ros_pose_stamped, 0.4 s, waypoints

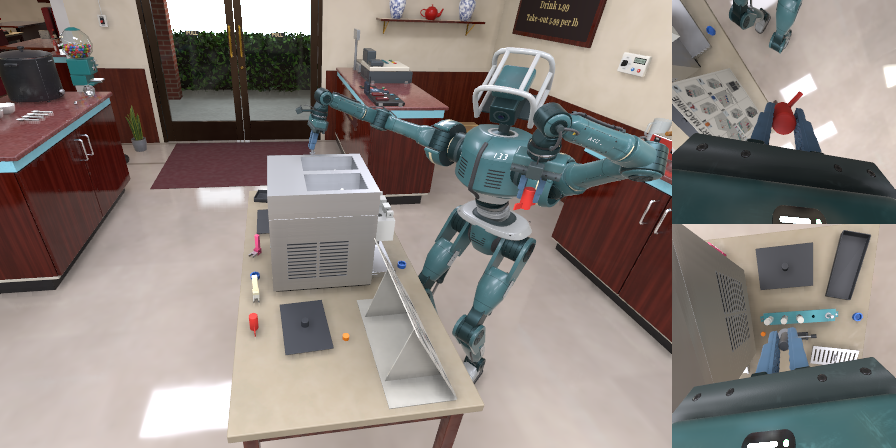R 412 -626 372, 22 -9 -97, -36 -93 1, 13. L 384 291 512, -20 -7 -98, -31 95 0, 27. Base. Camera 1332 665 944, -55 -66 -52, -78 62 3
right_pose: {position: {x: 0.4118, y: -0.6262, z: 0.3720}, orientation: {x: 0.976, y: -0.182, z: 0.115, w: 0.024}}
right_gripper: {position: 0.0128}
left_pose: {position: {x: 0.3836, y: 0.2911, z: 0.5121}, orientation: {x: 0.155, y: -0.982, z: 0.019, w: 0.107}}
left_gripper: {position: 0.0271}
base: {forward: 0.0000, left: 0.0000, turn_left: 0.000}

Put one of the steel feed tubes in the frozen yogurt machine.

right_pose: {position: {x: 0.4757, y: -0.5358, z: 0.4700}, orientation: {x: 0.952, y: -0.283, z: 0.113, w: 0.037}}
right_gripper: {position: 0.0000}
left_pose: {position: {x: 0.3836, y: 0.2913, z: 0.5120}, orientation: {x: 0.155, y: -0.982, z: 0.019, w: 0.107}}
left_gripper: {position: 0.0005}
base: {forward: -0.0001, left: -0.0001, turn_left: 0.000}
